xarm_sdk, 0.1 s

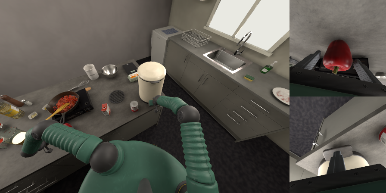R 600 149 965, 34 22 -91, -54 84 0, 0. L 70 769 961, 67 27 -70, -38 93 -1, 104. Base. Head 23 54. Camera 100 35 1808, 53 22 -82, 39 -92 0
right.set_servo_cartesian([599.7, 149.4, 964.7, -180.0, 24.1, -147.4])
right.set_gripper_position(0)
left.set_servo_cartesian([70.1, 769.1, 960.8, -179.3, 45.9, -157.2])
left.set_gripper_position(803)
base.move(0.0, 0.0, 0.0)
head.move(22.9, 54.4)

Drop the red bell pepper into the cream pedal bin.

right.set_servo_cartesian([599.3, 148.7, 953.9, -180.0, 24.2, -147.5])
left.set_servo_cartesian([81.7, 774.0, 947.9, -179.9, 45.8, -157.7])
left.set_gripper_position(780)
base.move(0.0, -0.1, 0.0)
